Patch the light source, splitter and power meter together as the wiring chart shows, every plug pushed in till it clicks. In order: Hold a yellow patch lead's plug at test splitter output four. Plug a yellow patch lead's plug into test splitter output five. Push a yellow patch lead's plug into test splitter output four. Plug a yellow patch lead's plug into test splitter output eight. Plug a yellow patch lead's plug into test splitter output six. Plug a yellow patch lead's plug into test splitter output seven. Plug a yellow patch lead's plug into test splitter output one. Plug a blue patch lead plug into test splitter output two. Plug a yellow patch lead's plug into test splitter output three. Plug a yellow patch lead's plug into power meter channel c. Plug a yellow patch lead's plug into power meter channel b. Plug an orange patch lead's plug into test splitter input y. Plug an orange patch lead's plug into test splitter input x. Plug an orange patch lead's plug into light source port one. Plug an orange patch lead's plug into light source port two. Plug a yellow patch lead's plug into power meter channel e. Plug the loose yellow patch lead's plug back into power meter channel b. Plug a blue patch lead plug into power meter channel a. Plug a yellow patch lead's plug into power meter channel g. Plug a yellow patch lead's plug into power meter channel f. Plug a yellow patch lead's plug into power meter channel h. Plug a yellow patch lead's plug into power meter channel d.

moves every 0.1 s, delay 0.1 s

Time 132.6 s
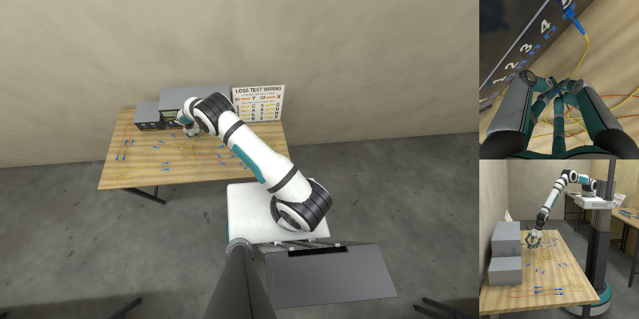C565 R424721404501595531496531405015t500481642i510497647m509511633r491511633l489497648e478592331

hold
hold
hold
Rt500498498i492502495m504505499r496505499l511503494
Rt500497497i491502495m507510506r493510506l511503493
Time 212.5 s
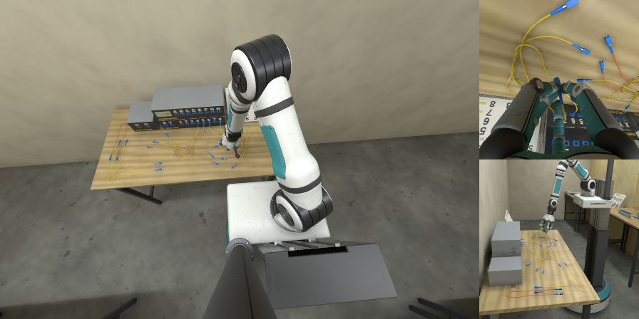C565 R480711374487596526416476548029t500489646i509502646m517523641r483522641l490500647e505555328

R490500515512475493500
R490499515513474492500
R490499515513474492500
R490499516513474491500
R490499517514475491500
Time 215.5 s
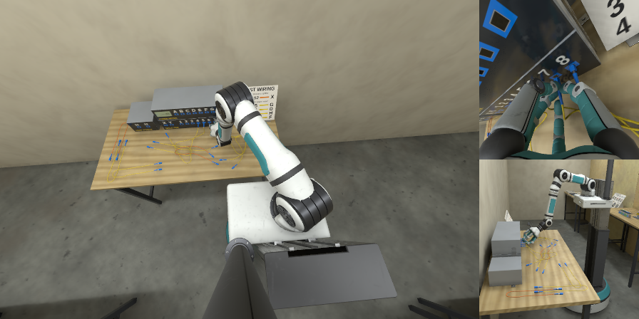C565 R454724419469555578497581442028t500489646i509502646m517523641r484522641l490500647e491593343

R501498504501500500500
R501499502505501501500
R501499502510502503500
R500500502512503504500
R500500502513503504500t500493501
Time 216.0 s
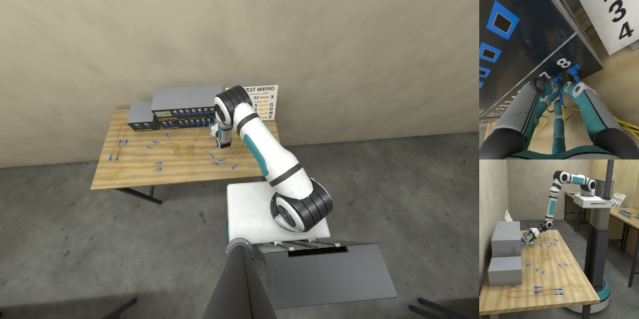C565 R454724421470546583495586450028t500490645i508504645m517523641r484522641l490500647e491597343

R500499502513503503500t500488502
R501499503512502503500t500489501i492495497
R501498503508501502500t500496501
R500498502504501501500t500502500
R500498503t500504500i493495498l509499496
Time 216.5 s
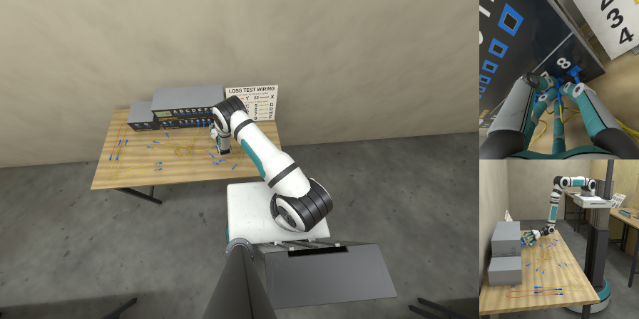C565 R454724421471530591490593466035t500480647i508504645m517522641r483522641l490499647e488606343

hold
Rt500508500m496495501r504495501
Rt500509500
Rm496495501r504495501
Rm496495501r504495501
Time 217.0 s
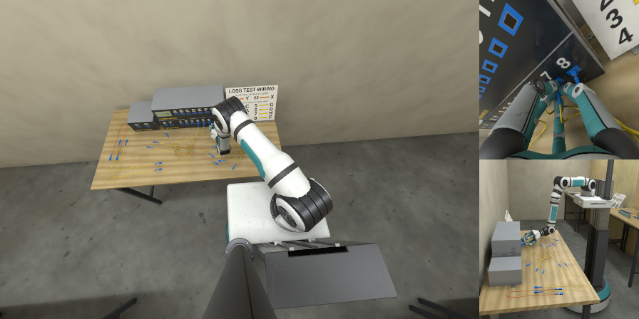C565 R454724421472530591490594466022t500489647i507504645m514518642r486518642l490499648e487607343

Rt500505498m496495500r504495500
R500497503501500501500t500507497m496495500r504495500
Rt500509496m496495500r504495500
hold
hold
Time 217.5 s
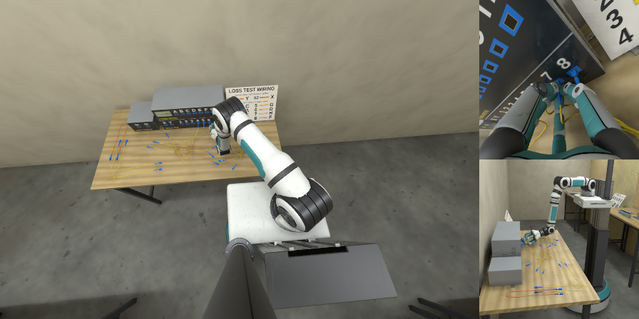C565 R454724421471529591489594467013t500491647i507504645m511516645r491513644l490500648e487607343

Rt500501499m497494500r503495500
Rt500501498r503494500
Rt500502497m497494500
Rt500505496m497494500r503494500
Rt500507495r504495499
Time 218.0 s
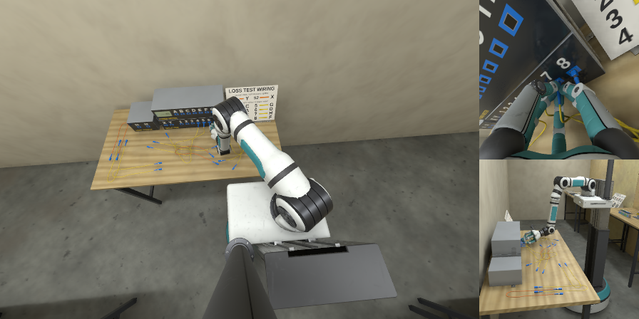C565 R454724421471529591489594467011t500490647i507503645m510515648r493510646l490499648e487607343

R499497505t500509496m497494499r504495499
R498497508
R498497510
R498497511t500500501m495492496
Rt500499502r506491496
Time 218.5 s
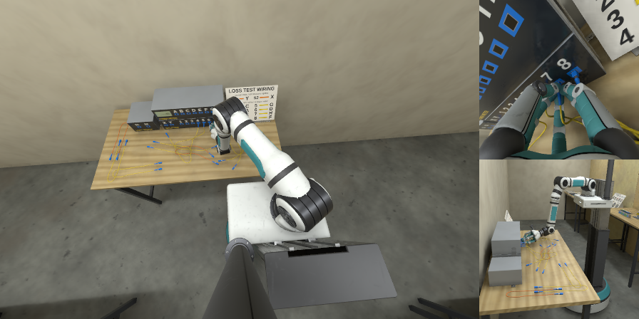C565 R454724423472529591489594466009t500492646i507504645m509515650r493510648l490500648e487608344

Rr506490495
R499498506t500501500r507489493
Rt500503499m496492497
Rt500504498r507489493
R500498503
R500498501
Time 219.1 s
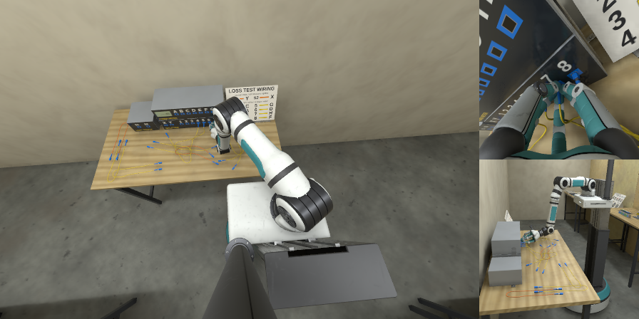C565 R454724423472529591489594467008t500491648i507503645m508514650r494508648l490499648e488608344

R501498499500500500500
R501498497
hold
Rt500503498r502499498
Rt500505496
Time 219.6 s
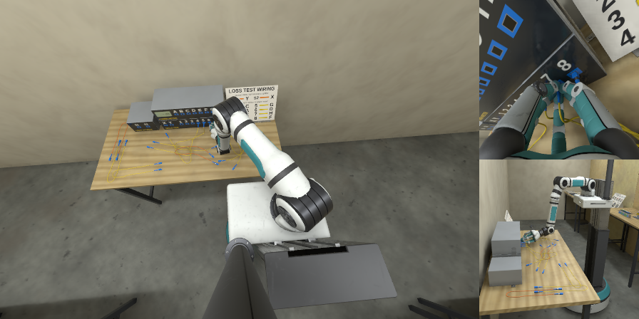C565 R454724422472529591489594467007t500490648i508501646m508513650r494507648l490497648e487607343

Rt500507494r503500498
R501499498t500493499i506498501m505504501r497506501l494498501
Rt500492499
Rt500491499i506498501m505505500r495505500l494498501
Rt500491501i506499500m504505500r495505500l494498500
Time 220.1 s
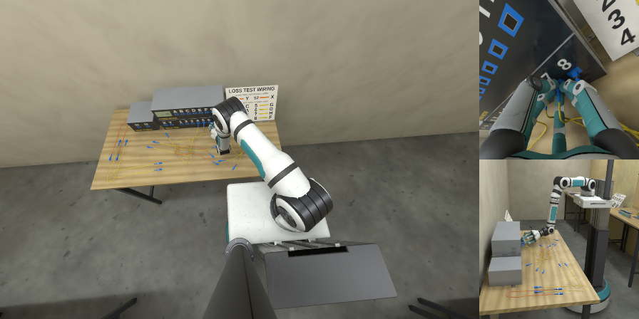C565 R454724422472529591489594467018t500484646i511499646m511516651r491513648l486496649e487607343

Rt500496502i507499500m504505500r496505500l494498500
Rt500499502i507500500m504505500r496505500l496499500
Ri507501500m504505500r495506501
Rt500501500i508502500m504505499r495507501
Ri508503500m504505499r494508502
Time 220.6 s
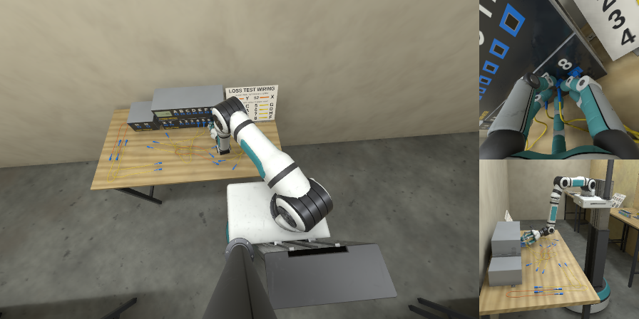C565 R454724422472529591489594467033t500479648i515498644m517523650r485519648l480494649e487607343

Ri510503501m504505499r495508501
Ri513502503m503505499r496506501
Ri515501505m503505498
Rm503505498
Ri510501504m502502498
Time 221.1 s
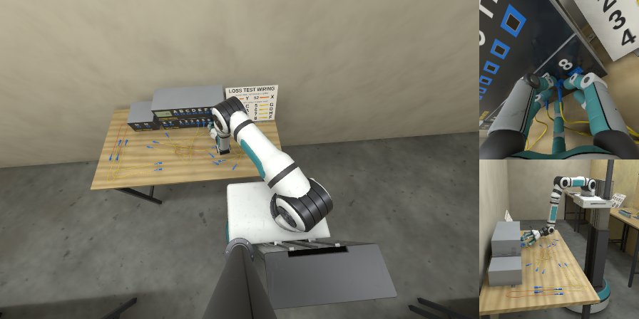C565 R454724422472529591490594467045t500479648i522497645m521530648r480527650l480494649e487607343

R503498496i507501503m501501499
R506492487i504501503
R507486478i500501502
R506482473i495500499
R505483476t500501500i494498498r499502499l500500499
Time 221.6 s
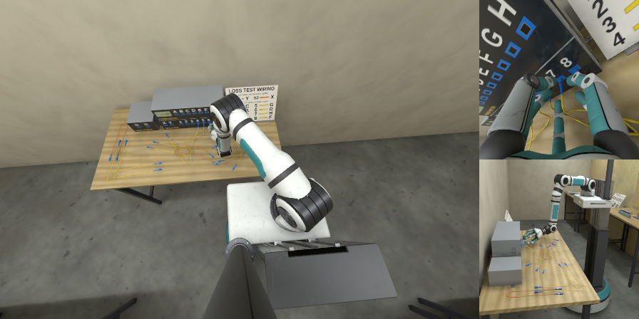C565 R455720415472529591489594466047t500479648i526498649m523531646r479528650l480494649e486603341

R504490487t500502499i496497498r498503498l499499499
Ri498497499r498504498l499499499
Rr499502498l499499499
Rt500501500
R500497496499499500500t500485499i543485506m502503497r498503496l457486506
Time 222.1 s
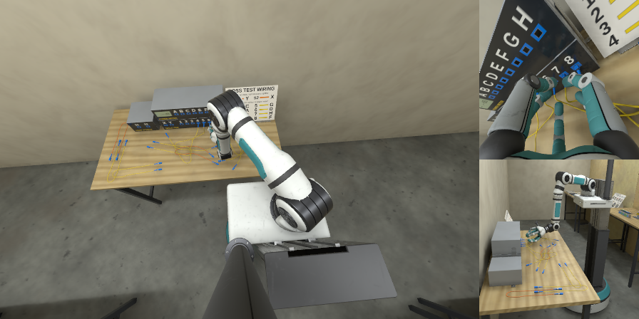C565 R457717411472529591489594467048t500481647i521494647m523531646r477531647l479493647e485598340

R498492488496496502500t500481493i592469482m500500493r500500493l408470482
R496487481493492505500t500488489m497497490r503497490
R496484478487488509500t500499488m495494489r505494489
R497483476482485512500t500506493m494492493r506492493
R497482475480484513500t500507497m494492497r506492497
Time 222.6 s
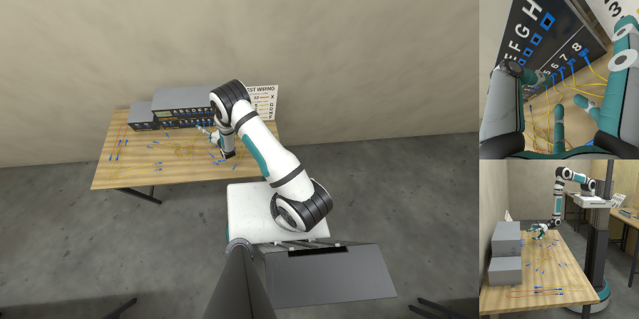C565 R454712402456539581486586451049t500468634i610464631m519527634r481527635l390464632e489589339

R495482475480483511500m494491499r506492499
R492484475481483509500t500504499m497495499r503495499
R490486475482482507500t500503499m497496499r503495499
R488489475483481504500t500504500
R485491476485481501500t500504500
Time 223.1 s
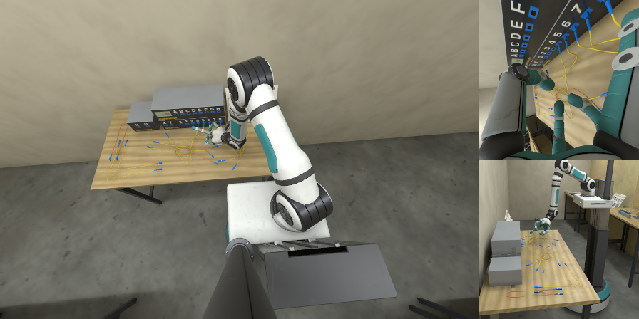C565 R448704388428552547493562422029t500475632i613463629m513518632r487517633l388463629e502573340

R482493477487480497500t500502499i500500501
R481495478489479494500t500501500m500500501
R480497479492478491500
R479497479495478489500t500503499i498501502m499498499r502498499l502501502
R478497478498478486500t500502500i500501500m500499500r500501500l499500500
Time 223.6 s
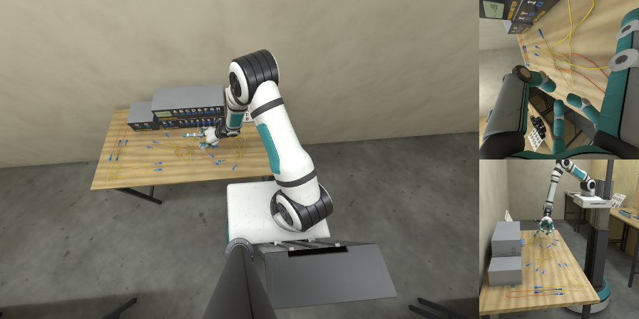C565 R437703375424565507530543415025t500478632i613463629m512517633r488516632l388463629e503567337

R478497478502479485500t500501500i501500499
R478496478505479484500t500500501r499501501
R478496477507480484500
R478497477510481484500
R478498477513482485500
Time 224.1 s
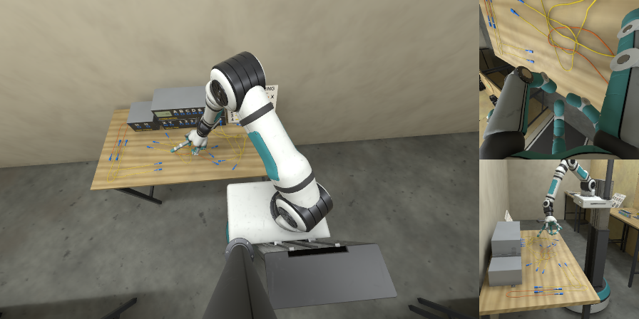C565 R425702362448585487570533437024t500480633i613463629m512516633r488516633l387463629e494563328

R476498478515482487500
R476501481516483489500
R475505490517486491500
R475509500516489494500
R477511507511493498500
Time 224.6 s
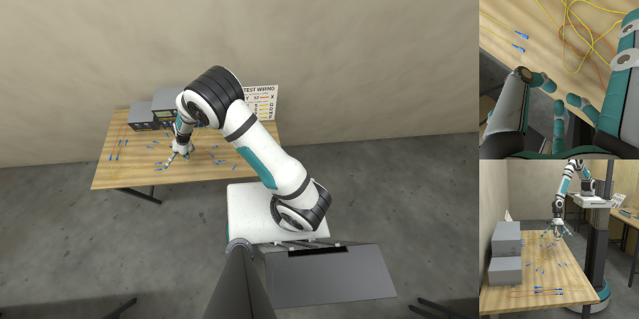C565 R412704355470595502591529471024t500480633i613463629m512516633r488516633l387463629e482563316

R484511510505497501500
R493505506
R499500501501500501500
hold
hold
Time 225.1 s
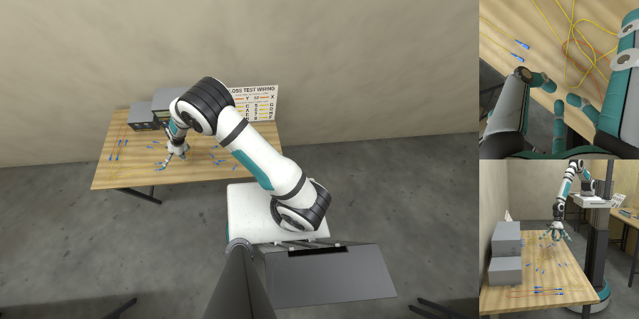C565 R406708358470595507592531477024t500480633i613463629m512516633r488516633l387463629e477568316

B500501500
B501508500
B504520500
B506533500
R498501500 B507543500
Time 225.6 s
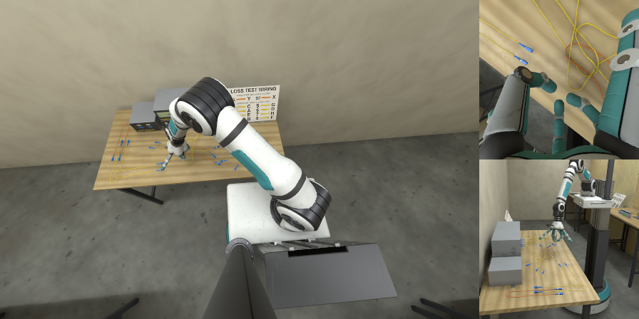C565 R405707359469595508592532477024t500480633i613463629m512516633r488516633l387463629e477569316

B508549500
B509553500
B509554500
B509552500
B508547500
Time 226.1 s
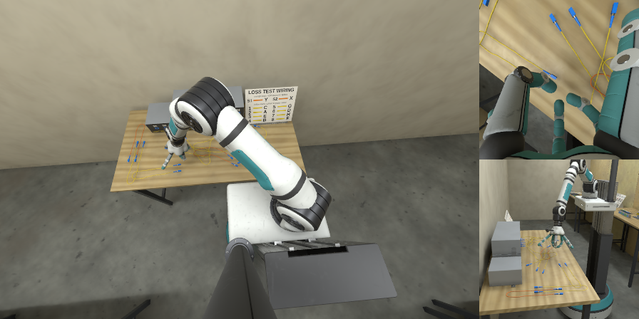C565 R406708359470595507592531477024t500480633i613463629m512516633r488516633l387463629e480569316

B507540500
B505529500
B503517500
hold
hold
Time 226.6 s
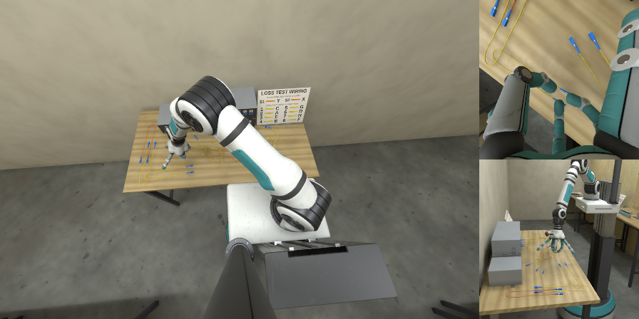C565 R407708358470595508592531477024t500480633i613463629m512516633r488516633l387463629e480568316

hold
hold
hold
hold
hold
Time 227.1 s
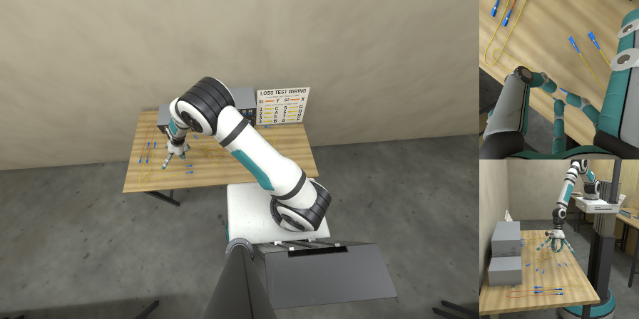C565 R406708359470595507592531477024t500480633i613463629m512516633r488516633l387463629e478568316

hold
R503499500498506502500
R505500502496513503500
R506500502495520504500
R505499501494525506500
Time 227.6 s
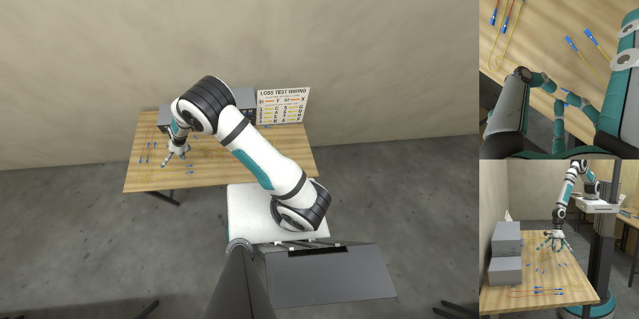C565 R407708359468594508587533464024t500480633i613463629m512516633r488516633l387463629e478568316

R504499501493528507500
R504499501493528506500
R504499501493528506500
R505500500493528506500
R505500501493528506500
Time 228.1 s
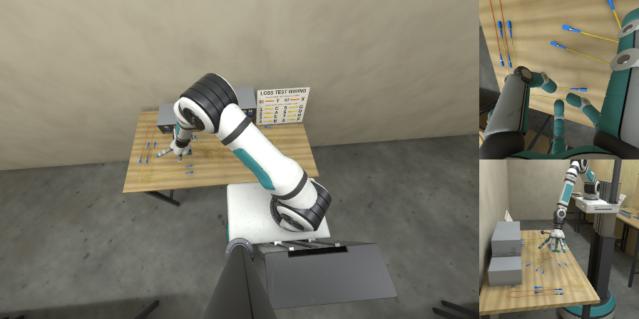C565 R409708360463592514552533421024t500480633i613463629m512516633r488516633l387463629e479567316

R505500501494527506500
R505500501494528506500
R505500500494528506500
R505500500494527505500
R504500500495525505500
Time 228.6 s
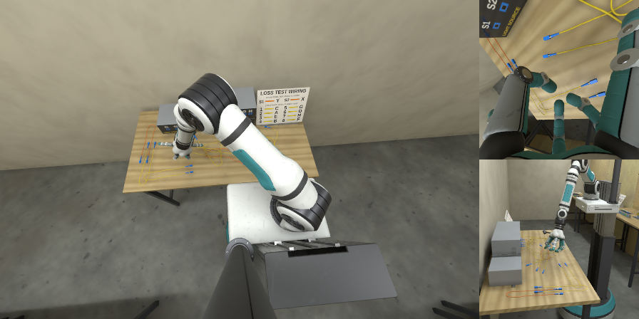C565 R410708362463590523501525403024t500480633i613463629m512516633r488516633l387463629e479566315

R504500500496522504500
R504500499496518503500
R504499499497516503500
R504499500497518503500
R504500500496523504500
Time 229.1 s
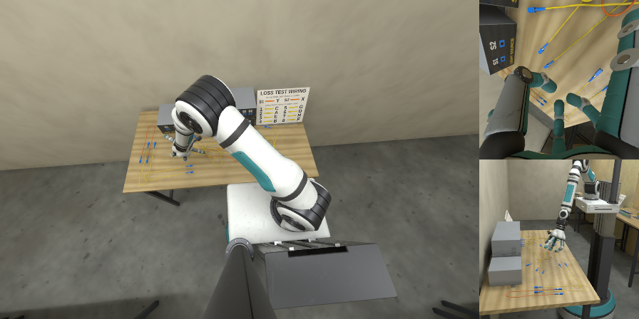C565 R411708363466589530463516409024t500480633i613463629m512516633r488516633l387463629e478566313

R504500501495527505500
R504500501495528506500
R505500500495528506500
R505500500495528506500
R504499501495528506500
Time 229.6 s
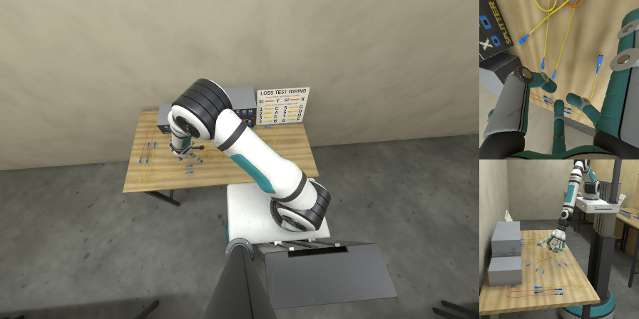C565 R413709364474589537421503438024t500480633i613463629m512516633r488516633l387463629e476566311

R504499501495528506500
R504500501495528506500
R504500501495528506500
R503499501496528506500
R503499501495528506500
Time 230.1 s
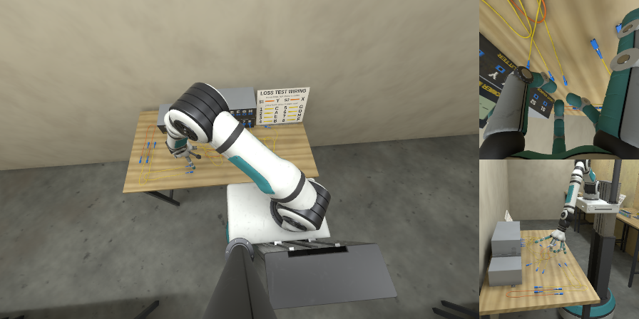C565 R415709365484591539401488488024t500480633i613463629m512516633r488516633l387463629e474567310

R504499502495528506500
R504499502495528505500
R504499501495528505500
R504499501494528506500
R504499502494528506500
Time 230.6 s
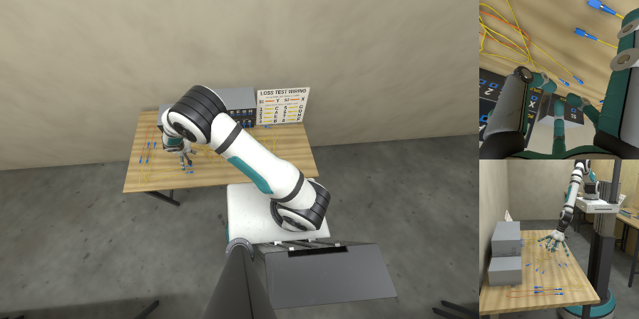C565 R417709366495593536411480541024t500480633i613463629m512516633r488516633l387463629e473569311

R504499502494528506500
R503499502494528506500
R503499502493528505500
R503499502493528505500
R504499502493527505500
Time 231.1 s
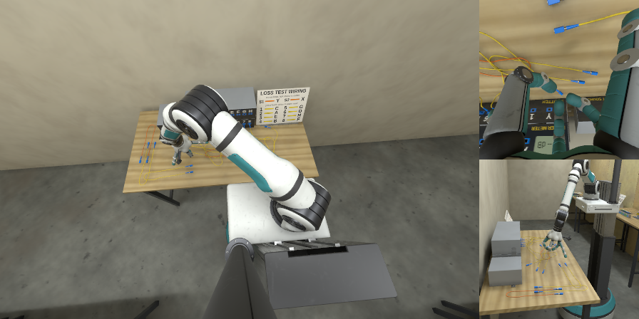C565 R418710367502597525448480583024t500480633i613463629m512516633r488516633l387463629e474572314

R504499502493527505500
R504499502492528505500
R504499502491528504500
R504499502491527504500
R505500502492525504500
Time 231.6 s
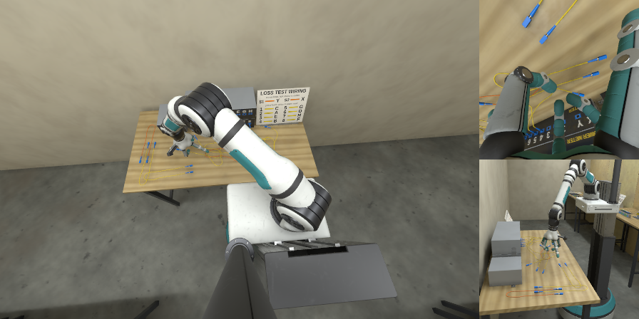C565 R420710368502600509499491600024t500480633i613463629m512516633r488516633l387463629e476574318

R506500502493519503500
R505499502495512502500
R503499501
R502499500500501500500
hold
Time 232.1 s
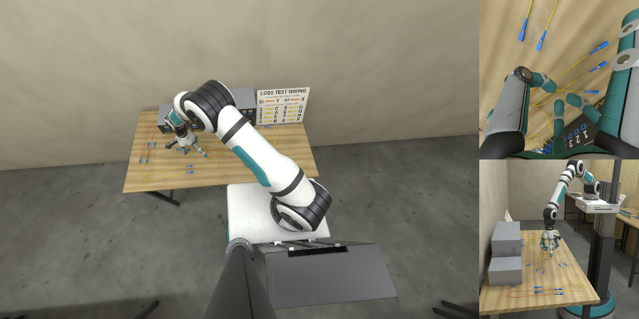C565 R421710369500600500525501597024t500480633i613463629m512516633r488516633l387463629e478575322

hold
B500502500
B500511500
B500524500
B501535500
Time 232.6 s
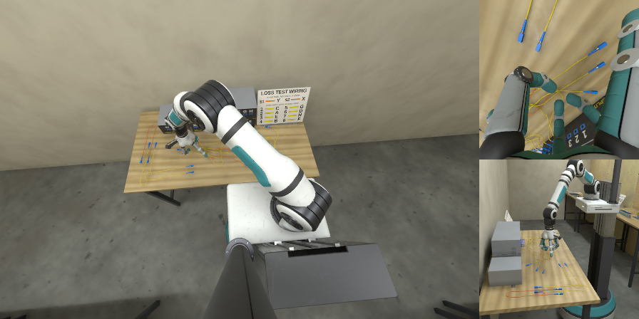C565 R420710369499600500525500597024t500480633i613463629m512516633r488516633l387463629e477576322

B501539500
B500536500
B500527500
B500513500
hold
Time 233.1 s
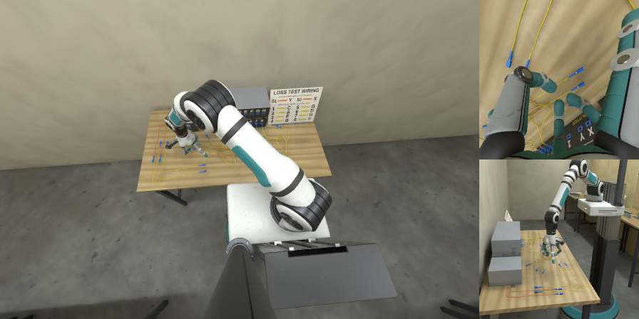C565 R423710369500600500525500597024t500480633i613463629m512516633r488516633l387463629e480575323

hold
hold
hold
hold
hold
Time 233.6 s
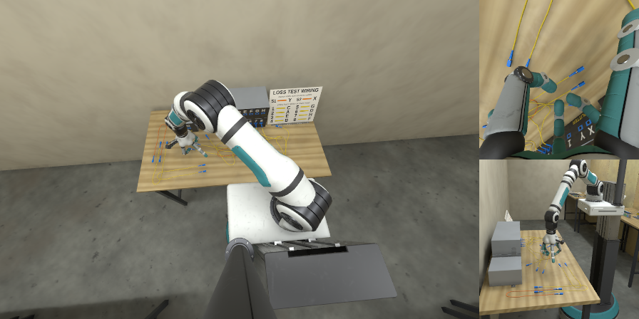C565 R421710369500600500524500597024t500480633i613463629m512516633r488516633l387463629e478576322

hold
R501505507
R499512516
R499519524499500499500
R498522530
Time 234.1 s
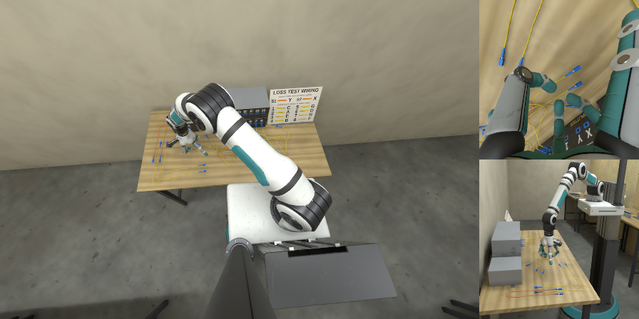C565 R421714374500600500525500597024t500480633i613463629m512516633r488516633l387463629e477579325

R498525532
R498524532
R499519525501500501500
R500513518502500501500
R500506509
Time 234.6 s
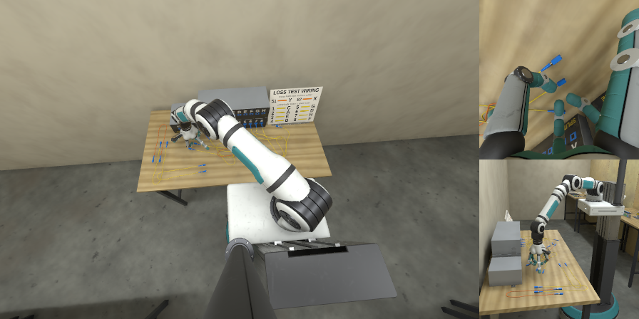C565 R420727390501600499525501597024t500480633i613463629m512516633r488516633l387463629e477600332

R500501502501500501500
R501498499
hold
hold
R503499498500499500500
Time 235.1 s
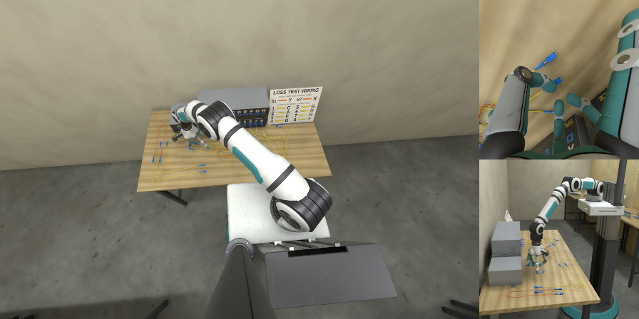C565 R420728392500600500524500597024t500480633i613463629m512516633r488516633l387463629e477603333

R504499497500498500500
R503499497500498500500
hold
hold
hold
hold
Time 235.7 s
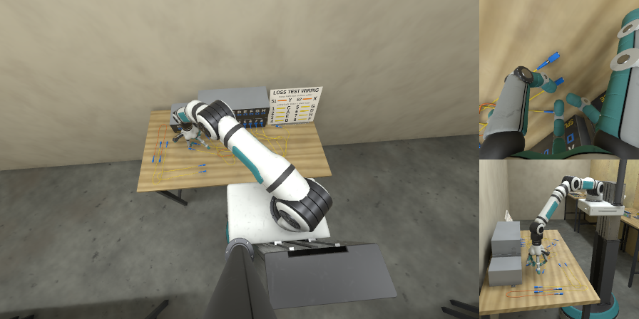C565 R420728391500600500522500598024t500480633i613463629m512516633r488516633l387463629e477602333

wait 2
R501499499500492500500
R501500499500484500500
R501500499500482500500
R501500499500481500500
R501500499500481501500
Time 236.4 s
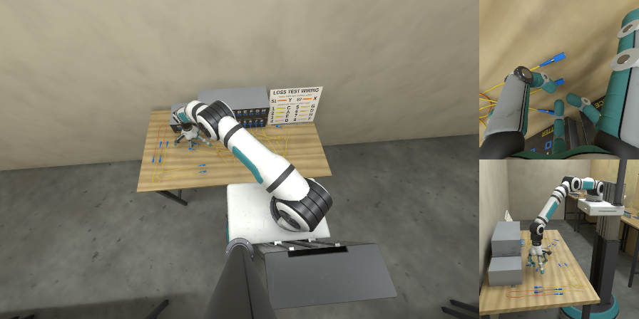C565 R420728391500600500496500600024t500480633i613463629m512516633r488516633l387463629e477603333

R501501499500481501500
R501500499500482500500
R501500499501482500500
R501500499501481500500
R501500498500481500500
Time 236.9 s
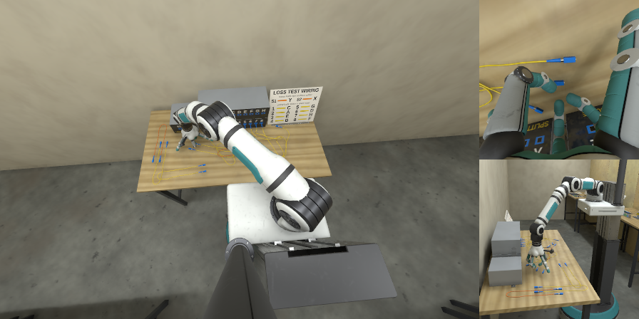C565 R420729391500600500465500594024t500480633i613463629m512516633r488516633l387463629e477603333

R501500499500482500500
R501500499500482500500
R501500499500481500500
R501500499500481500500
R501500499500482500500
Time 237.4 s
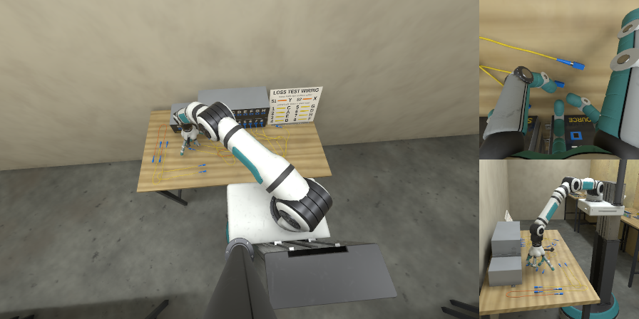C565 R420730391500600500434500575024t500480633i613463629m512516633r488516633l387463629e477604333

R501501499500482500500
R501501498500482500500
R501500498500482500500
R501500499500481500500
R501500499500481500500
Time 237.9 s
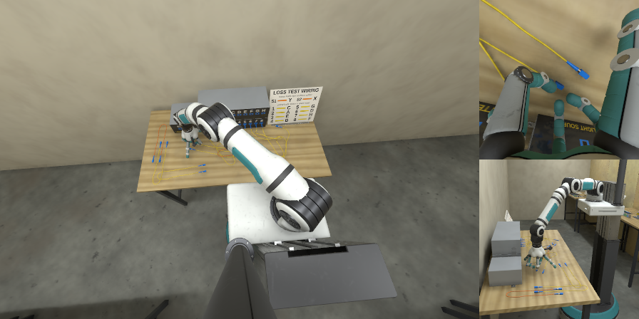C565 R420731391500600500412500548024t500480633i613463629m512516633r488516633l387463629e477605333

R501500499500482500500
R501500499500482501500
R500500499500481501500
R500500501501481500500
R500500502501480500500l495502497
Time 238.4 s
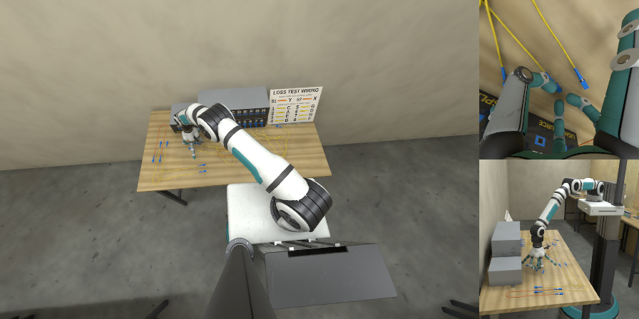C565 R420732390500600499401500516024t500480633i613463629m512516633r488516633l395460634e477605334

R499500503500479501500l492506495
R499500502500479501500l491503494
R501500499500480500500l495501495
R501499498500480500500l495500496
R498499499500480500500l494502496
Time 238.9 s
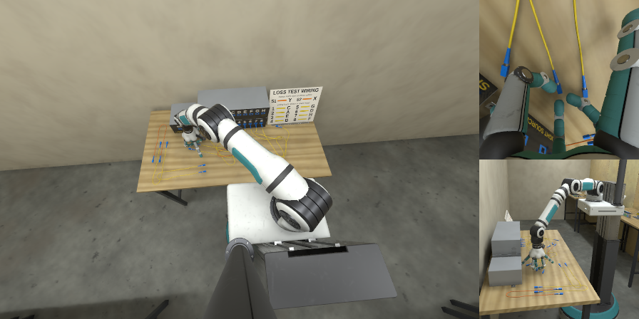C565 R420733390500600500402500481024t500480633i613463629m512516633r488516633l393459633e476606333

R495499500500479500500l492507495
R493499501500477500500l490511495
R492500501500475500500l489518497
R490500500499473500500l483521493
R485501500499470499500l487525497
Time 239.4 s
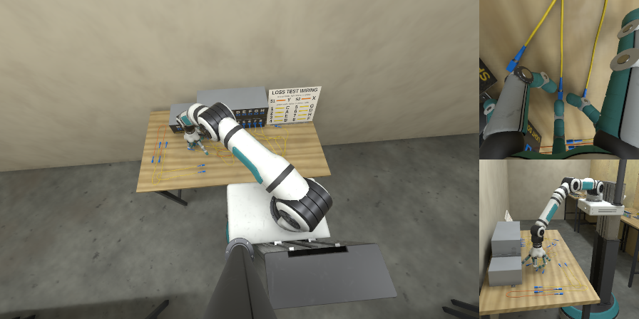C565 R422734391499600501410500456024t500480633i613463629m512516633r488516633l400446632e475605335

R482501499498468498500l481524492
R478502498498465497500l477525488
R496500501500505499500l471527484 B500500500
R495501499499504500500l466528480
Rl471522480
